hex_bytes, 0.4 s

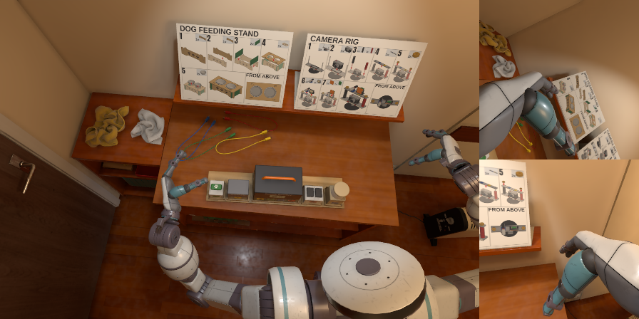R 718 1093 498, -36 86 37, 53 -14 84, 119, tips 21 -14 152, 30 130 154, 6 130 155. L -163 1036 389, 74 -17 65, 63 -13 -76, 119, tips 21 13 152, 30 -130 154, 6 -130 154. Base. Camera 2181, 1 93 38, 100 -1 0

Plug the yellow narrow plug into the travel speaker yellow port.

8008008008008008000008008008008008008008008008008008008008008008000008008008008008008008008008007A95AD85A
